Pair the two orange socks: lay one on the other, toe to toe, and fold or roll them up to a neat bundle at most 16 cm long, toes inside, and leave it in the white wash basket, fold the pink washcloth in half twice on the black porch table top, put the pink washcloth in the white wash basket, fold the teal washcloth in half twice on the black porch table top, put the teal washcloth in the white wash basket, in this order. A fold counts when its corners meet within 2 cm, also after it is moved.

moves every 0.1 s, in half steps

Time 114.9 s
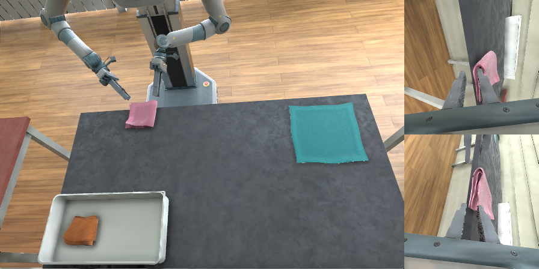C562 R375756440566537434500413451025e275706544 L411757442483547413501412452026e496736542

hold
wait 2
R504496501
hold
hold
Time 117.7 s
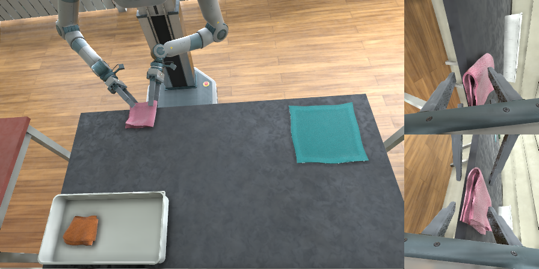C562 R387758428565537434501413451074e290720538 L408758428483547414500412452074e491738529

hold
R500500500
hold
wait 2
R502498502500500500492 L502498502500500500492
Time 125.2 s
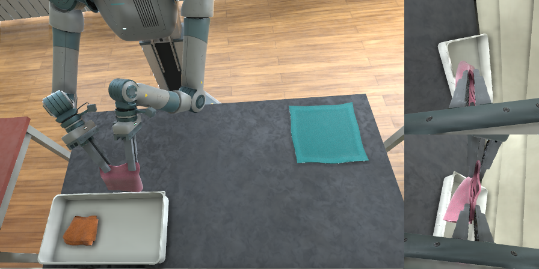C562 R397698324544566439501432427011e324711410 L418698325493573432500432427011e464714406

hold
R502498502500500500500 L502498502500500500500
R505498483 L505498483
R510498441 L512498441
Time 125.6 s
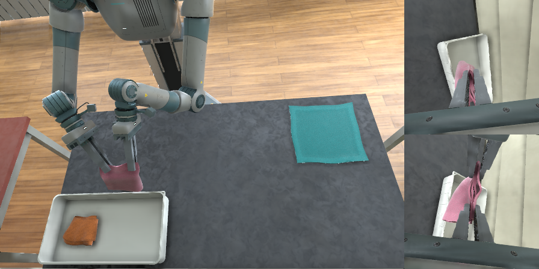C562 R397698323544566439501432427011e324711410 L418698324493573432500432427011e464714406

R514498401e535470449 L519500400500498500500
R519498375e545462437 L525500374
R520500367500502502500e550458433 L526500367
R520498367e550452431 L526498367
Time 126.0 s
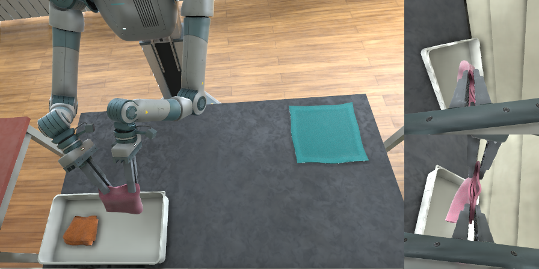C562 R400698303544566440501432426011e330705401 L421698303493573432500432426011e466707398

R518496369e552446432 L526496367498498500500
R518496369e556440432 L526496367
R518500369e558436435 L526500368
R517510373e561436439 L525510372
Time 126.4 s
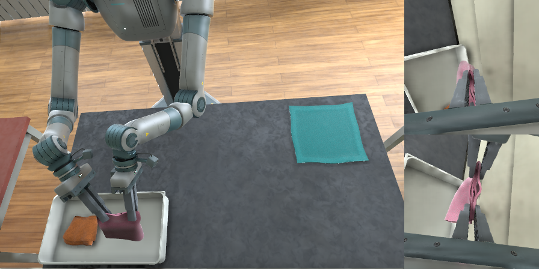C562 R403698284544566440501432426011e338696389 L424698284494573432500432427011e466696389

R513530387 L521530384
R507556408 L515556407498498500500
R502580429498504502500 L510580429
R497592443 L507594444
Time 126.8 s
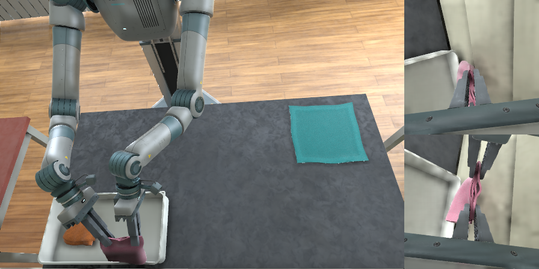C562 R405707265544566439501432427011e346689383 L426707265494573432500432427011e466688383

R497600455 L507600457
R497602471 L507602473
R497600493e527520509 L505600495
R497596520502502502500 L505596519502498500500
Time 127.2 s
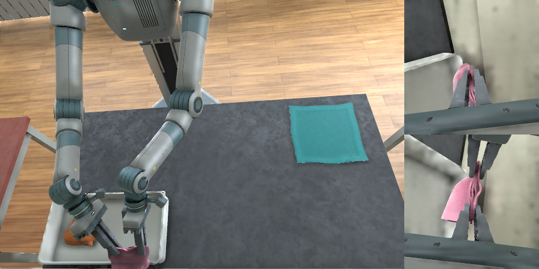C562 R405724260544566439501432427011e350689383 L426724261494573432501432427011e464688384

R495590542506502501500 L505590541506498499500
R496582558512500502500 L505582558512498500500
R497578568518500501500 L505580568518500499500
R496574572524500502500 L504576574524500500500
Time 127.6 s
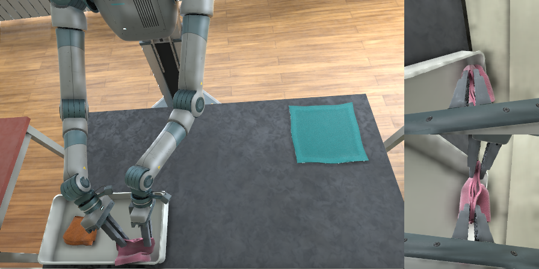C562 R405736268543569442501435424011e350697388 L426736268494576435501435424011e465696389

R496568574530502501500 L506570574531500499500
R496560572538502500500e508502499 L506562574539498498500
R496550570540500501500 L505550570539498498500
R497542564532500501500 L503540565531498499500
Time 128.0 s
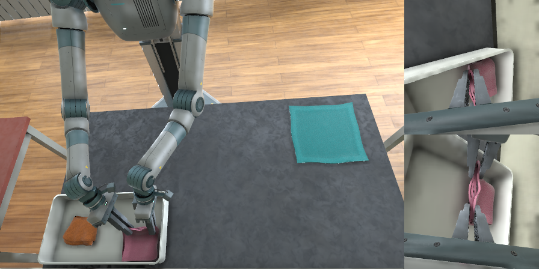C562 R404746279544578456500451413011e349700390 L426746279494587450501450413011e465698390

R497530554 L505530554520500499500
hold
hold
hold
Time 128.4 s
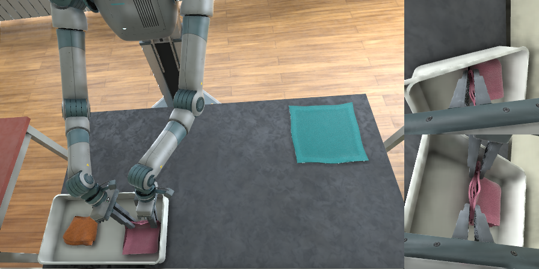C562 R404750286543582462501457410011e348702392 L426750286493591458501458409011e465699392

R497502504
hold
R497500504502500502531 L505500505500498498531
L505500505
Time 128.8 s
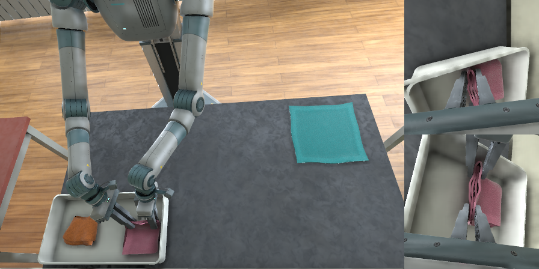C562 R404750286543582462501458409028e348701392 L426750286494591458501458409034e465699392

hold
hold
R502494502 L500496502
R502472502 L500472502
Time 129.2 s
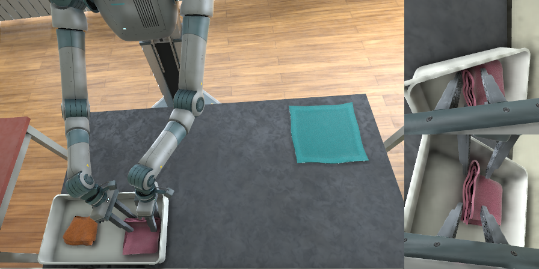C562 R404750286543582463501458409042e348701392 L426750286494591458501458409042e465699392

R502442502 L500444502
R501420504 L501420504
R500410510e494480485 L502412512
R496414534509502508500 L507416534508500499500
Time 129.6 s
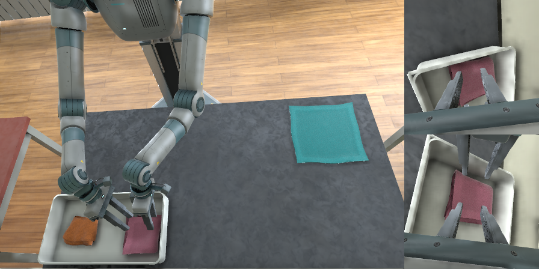C562 R404738286543582463501458409042e346699390 L426738287494591458501458409042e465698390

R492420560517504517500 L513422557516500499500e496486489
R485438579526506527500 L530440578525500496500
R477458589529508531500 L546460591529498495500
R470476596531508532500e485470481 L563478600531498495500
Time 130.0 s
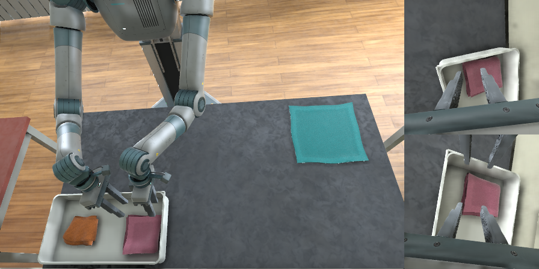C562 R402729296532590471503469405042e344696388 L430729297496595468500468405042e466697390

R467486600531506532500e469464481 L574488604533498495500
R469490590528506527500e464462482 L570490591529498497500e548514504
R473494575523504522500e468466485 L555492574523500498500e593492487
R478494561517504517500e476470486 L547494560519500497500e624472474
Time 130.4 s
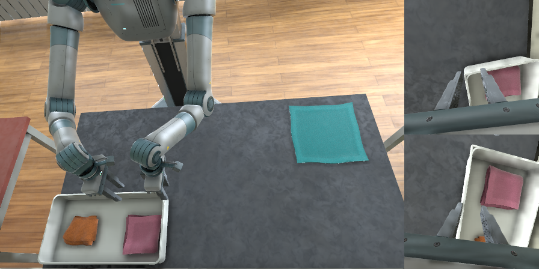C562 R397727311516597484502484401042e339691386 L440727311498599483501483401042e474700391

R481496556518502515500e480472488 L545496556517500497500e634458472
R479494565519504517500e478466486 L553496570521498497500e638448474
R472492583525504522500e474456484 L565492586525498498500e647438480
R473490575521504522500e476460484 L558492579525498498500e618446487
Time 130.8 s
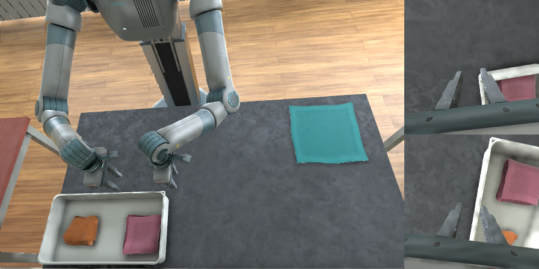C562 R392726323504600496501496400042e334686384 L450726323501600494501494400042e497693387

R484492550 L540496553e570464493
Le525484496
hold
hold
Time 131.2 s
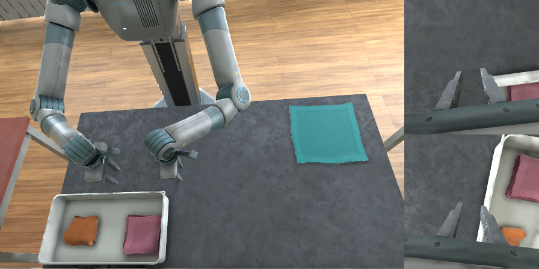C562 R391725327499600500501500400042e332683383 L453726328501600500501500400042e506689386

hold
hold
B499504500
B497509500
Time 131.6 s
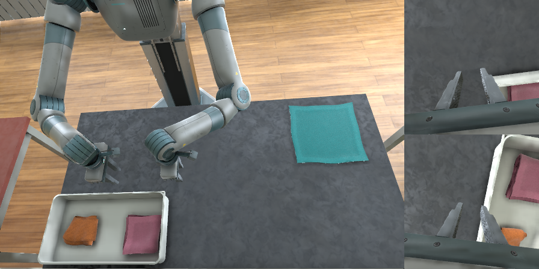C562 R391725327500600500501500400042e333683383 L453726328501600500501500400042e507689386

B495516500
B494522500
B492528500
B491533500
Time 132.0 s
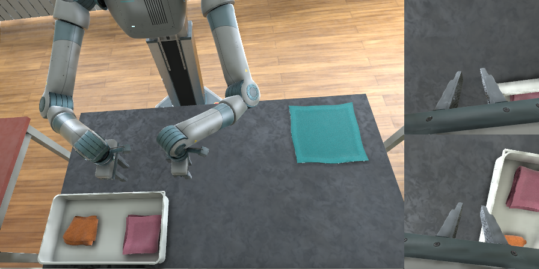C562 R401725330500600500501500400042e341683385 L464726331501600500501500400042e515689389

R502498502 B489539500
B488544500
B486549500
B485553501
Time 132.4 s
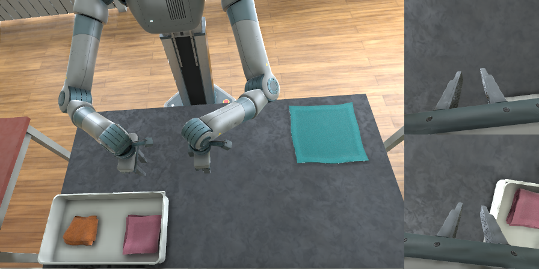C562 R420725336500600500501500400042e359683391 L482726336501600500502500400042e533689394

B483557501
B483561501
B482564500
B481567500
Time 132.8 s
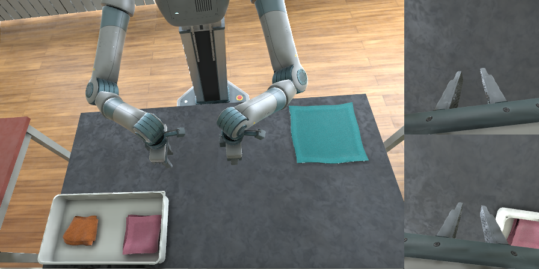C562 R446725343500600500501500400042e384683398 L508726344501600500502500400042e558689401

B480569500
B480572500
B479573500
B479574501
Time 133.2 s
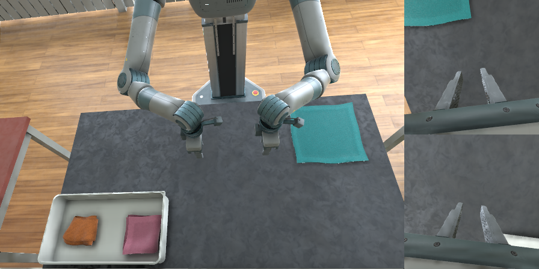C562 R476725352500600500501500400042e413683406 L538726353501600500502500400042e588689410

B479574501
B479574501
B479573500
B479572500
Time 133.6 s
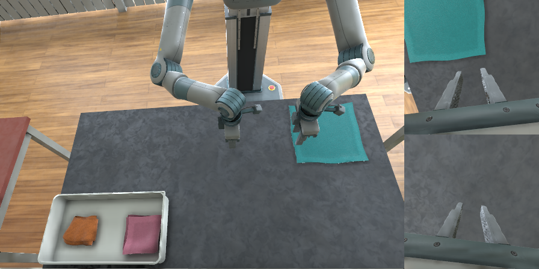C562 R507725361499600500501500400042e444683415 L569726362501600500502500400042e619689419

B480571500
B481569501
B482566501
B482563500
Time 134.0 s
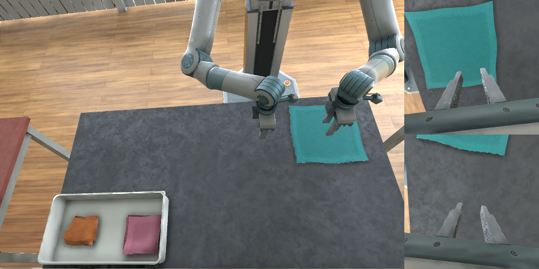C562 R536725369499600500501500400042e473683423 L598726370501600500502500400042e648689428

B483559500
B484555500
B485551500
B487547500
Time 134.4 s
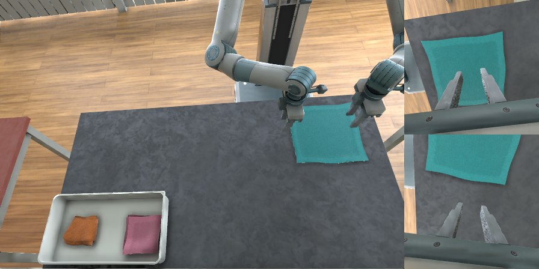C562 R558725376499600500501500400042e497683431 L621726377501600500502500400042e671689435

B488542501
B490536501
B491531500
B493525500
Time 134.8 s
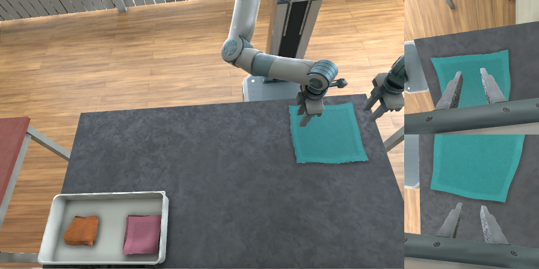C562 R573725380499600500501500400042e513683435 L636726381501600500502500400042e687689440

B494519500
B496513500
B498507500
hold
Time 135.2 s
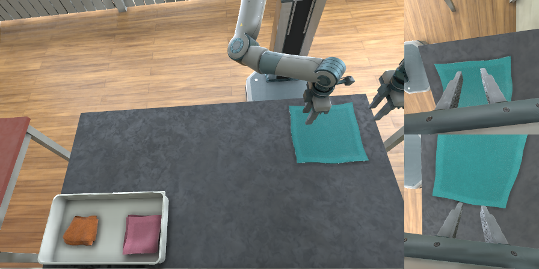C562 R578725382499600500501500400042e519683437 L640726383501600500502500400042e693689442

hold
hold
hold
hold
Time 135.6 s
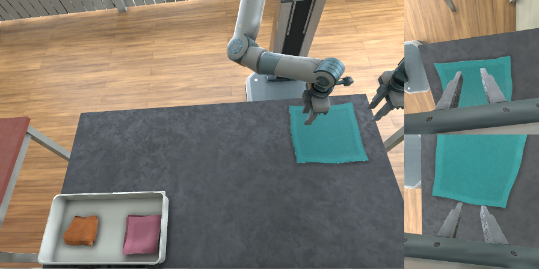C562 R578725382500600500501500400042e518683437 L640726383501600500502500400042e693689442

hold
hold
hold
R493540505500506500508e483498505 L490538496500508500508e509490497
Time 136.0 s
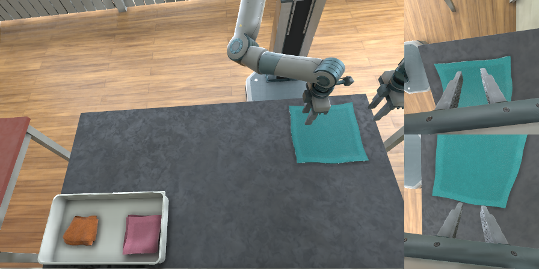C562 R578726382500600500501500400046e518683437 L640726383501600500502500400042e693689442

R486580510500512500500e466498511 L483580491500514500500e519482495
R480616513500518500500e462516522 L478614488500520502500e519478493
R478618513498520498500 L478616486500520502500e505492497
R486586510 L483582491
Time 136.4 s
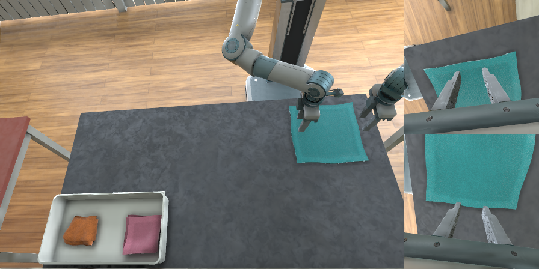C562 R575743383500600500492500400050e513685440 L636743380501600501492501400050e695686441

L492544497
R497512504
hold
hold
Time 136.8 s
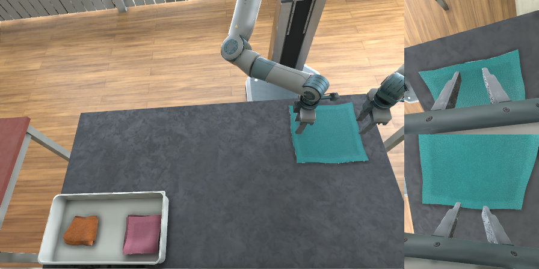C562 R574747384500600500490500400050e512687442 L636747380500600500490500401050e695687441

hold
hold
hold
L498498502
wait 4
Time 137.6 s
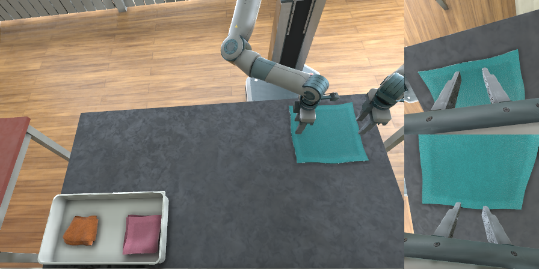C562 R574747383500600500490500400050e512687442 L636747380500600500490500401050e694687441

R501520504500502500500 L501520508498502500500
R503544509 L502544512
R503558509502502502500 L502558514
R501556508 L502554511
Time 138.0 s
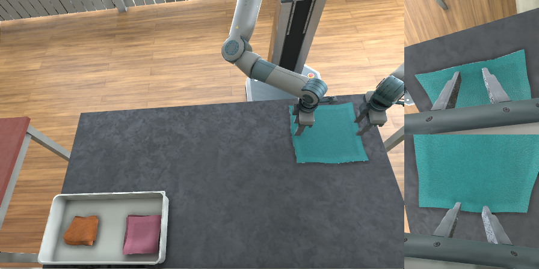C562 R574754384500600500489500401050e513689443 L636753381500600500489500401050e695690443

R499546504 L501546506
R500538502 L501540504
R500524502 L499526504
hold
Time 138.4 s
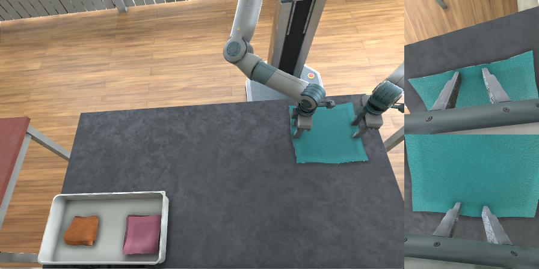C562 R574759384499600501489501401050e514692444 L636759382500600500489500401050e694693444

hold
hold
hold
R499504504500500500492 L502504502500500500492
hold
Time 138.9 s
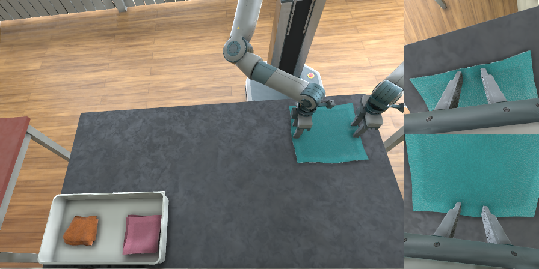C562 R574759384499600500489500401042e514692444 L636759382500600499489499401042e694693445

L502504502500500500492
R500504502500500500492
L502504502500500500492
R500504502500500500492
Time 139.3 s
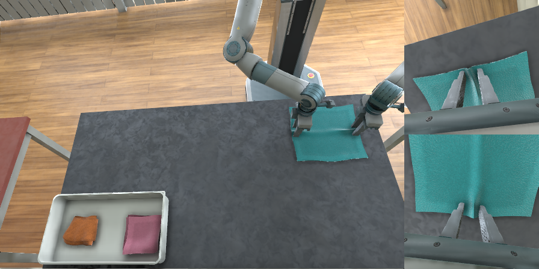C562 R574759384499600500489500401027e514692444 L636759382500600499489499401027e694693445

L502504502500500500492
R499504504500500500492
L502504502500500500492
R499504504500500500492
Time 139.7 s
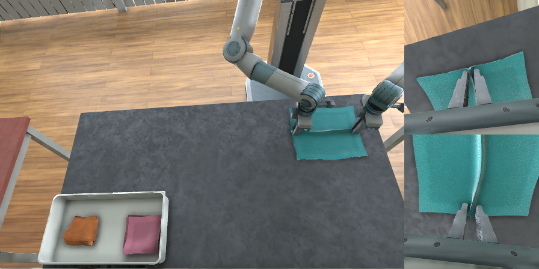C562 R574759384500600500489500401013e514692444 L636759382500600499489499401013e694693445

L502504502500500500495
R499504504502500500495
L502504502500500500497
R499504504502500500497
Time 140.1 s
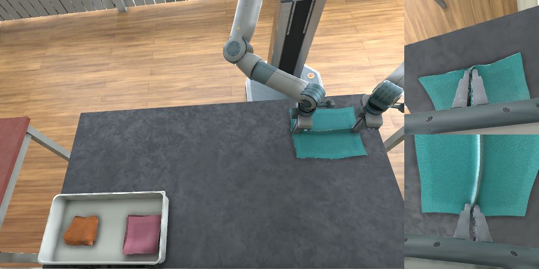C562 R574759384499600500489500401005e514692444 L636759382500600499489499401005e694693445

hold
hold
L502504502500500500497
R499504504500500500497
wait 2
R501468520 L501466518
R500430536 L502430535
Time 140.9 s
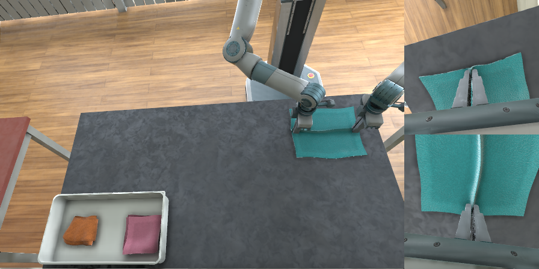C562 R574758385499600500489500401005e514692444 L636758383500600499489499401004e695693445

R502398551 L502398551
R502386561 L504388563502498500500e542462491
R506394576504496501500e456444485 L505394580504494499500e555442485
R508406588504492499500e449420477 L509406595506492499500e568424483
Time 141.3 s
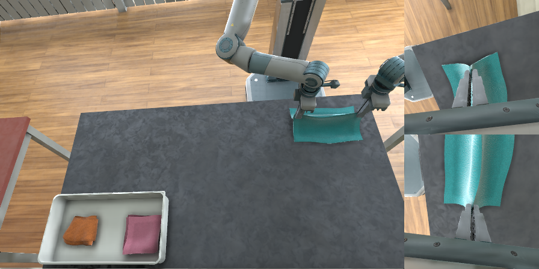C562 R575740395500600500490500401005e507687444 L636740393500600499490499400004e702688444

R508416601506488499500e447410475 L510418609508490499500e572412484
R509422607508488499500e453414478 L511424619508488499500e571406486
R508426613508488499500e463418480 L512428626508486499500e562416492
R507434615510488500500e470428483 L511434628510486500500e553426497
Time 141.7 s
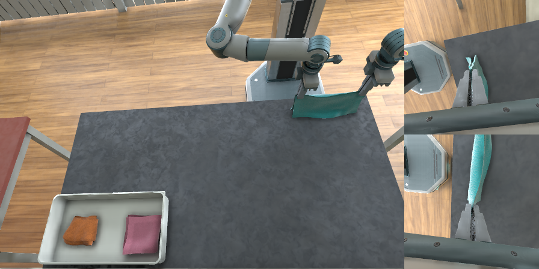C562 R577728412500600502497502400005e499673440 L638728412500600501497501400004e714674442

R505456618512490500500e479456492 L509454627514490500500e540446501
R504480620518494501500 L506480623518494501500e529474507
R502512612522498500500 L503512614522498500500
R500538595524498500500 L500538597526498500500
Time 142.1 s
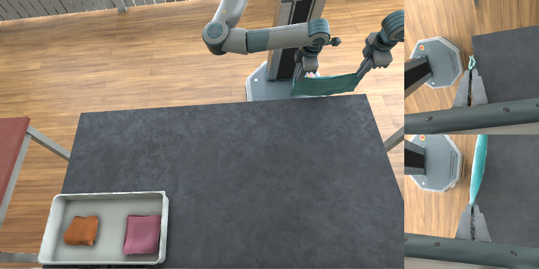C562 R577725431500599511500511401005e495668440 L639725431500599510500510401004e720668443

R498562559526500500500 L500562559527500498500
R499572518524500500500 L499572516524500500500
R501566472524500500500 L501566472524500500500
R500552439520500499500 L500552439522498500500
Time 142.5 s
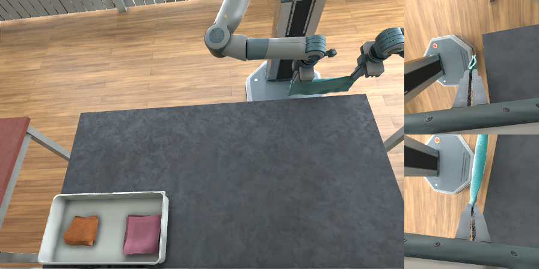C562 R577735435499597524500524403004e496675443 L638735435500597523500523403004e719674445

R501536419518500499500 L501536419518500501500
R500530413518500499500 L500530413516500501500
R500536417518500501500 L500534415516500501500
R501546423518500501500 L501544421518500499500
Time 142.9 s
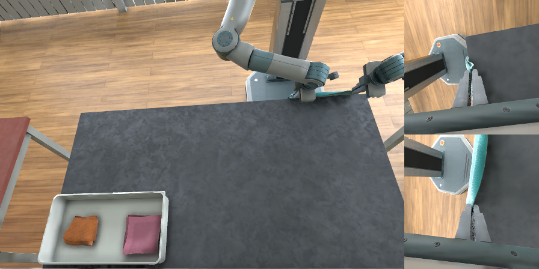C562 R577741421500593536500536407004e504675439 L639742421500594535500535406004e712675442

R499556431518500501500 L499556431518500499500
R500560437516500501500 L500560439518500499500
R499560447514500500500 L501560447514500500500
R499552455510500500500 L501552456510500500500
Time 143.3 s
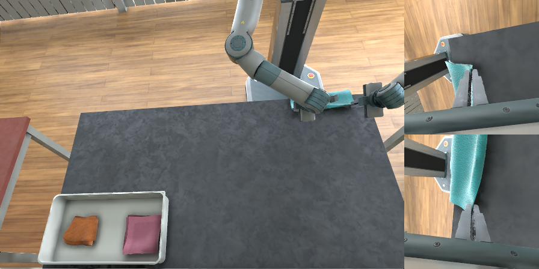C562 R577751409500589546500546411004e515678435 L638751410500589545500545411004e700678438

R499536471 L501536470
R500516486502500500500
L500504498500500500500
hold
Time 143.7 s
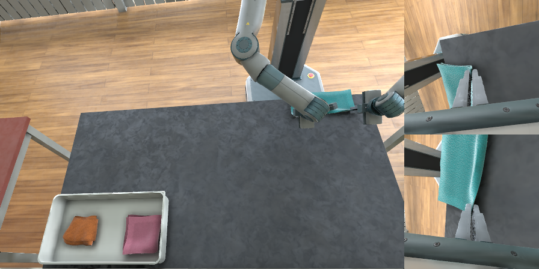C562 R577756405500588548500548412004e520679434 L639756406500588547500547412004e694679436

R500498502
hold
hold
R500498502500500500535 L500498502500500500540
L500498502500500500540
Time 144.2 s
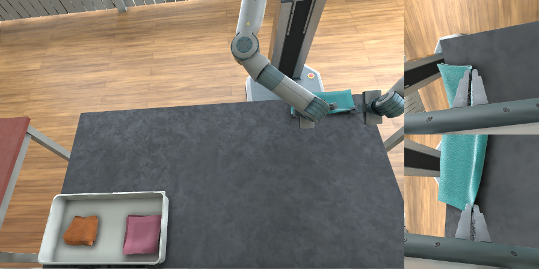C562 R577756405500588548500548412007e520679434 L639756406500588547500547412007e694679436

L500498502500500500540
L500498502500500500528
hold
hold
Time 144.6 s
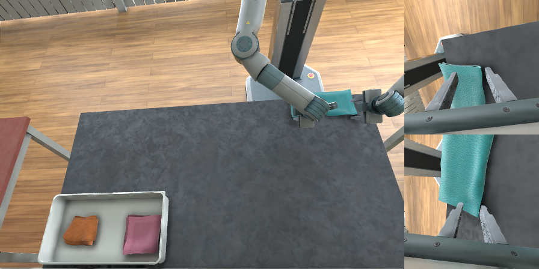C562 R577756406500588548500548412039e521679434 L639755406500588548501548412063e694679436

R502484490 L502486490
R506450475 L502454476
R515432468499512506500 L504438474492500501500
R526438476495534515500 L506442489480500499500e541466499
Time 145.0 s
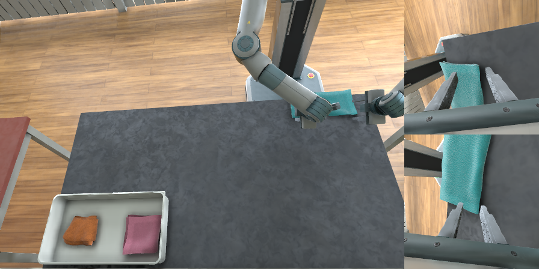C562 R578750402500588548498548412039e522676432 L639750403499588547501547412065e694676435

R540460490494556525500 L510466512466500498500e571478514
R551478500493568531500 L513482529458500499500
R558486504492574533500 L514492539455500501500
R558492506490576533500 L513494541455500501500
